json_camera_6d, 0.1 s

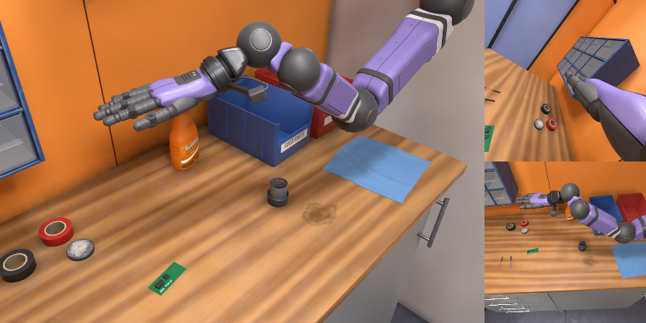R -142 -33 719, -40 83 39, -83 -14 -55, 27, tips 55 104 75, 27 141 91, 4 151 96, -17 141 93, -40 120 81. Base. Camera 1501, 1 -81 -59
{"arm": {"position": [-0.142, -0.033, 0.719], "rotation": [0.396, 0.542, -0.741, -0.826, -0.143, -0.546], "gripper": 0.027, "thumb": [0.055, 0.104, 0.075], "index": [0.027, 0.141, 0.091], "middle": [0.004, 0.151, 0.096], "ring": [-0.017, 0.141, 0.093], "little": [-0.040, 0.120, 0.081]}, "base": [0.000, 0.000, 0.000]}

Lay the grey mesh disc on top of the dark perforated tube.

{"arm": {"position": [-0.144, -0.027, 0.723], "rotation": [0.396, 0.539, -0.743, -0.830, -0.137, -0.541], "gripper": 0.027, "thumb": [0.056, 0.104, 0.074], "index": [0.027, 0.141, 0.091], "middle": [0.004, 0.151, 0.096], "ring": [-0.017, 0.141, 0.093], "little": [-0.039, 0.121, 0.081]}, "base": [0.000, 0.000, 0.000]}
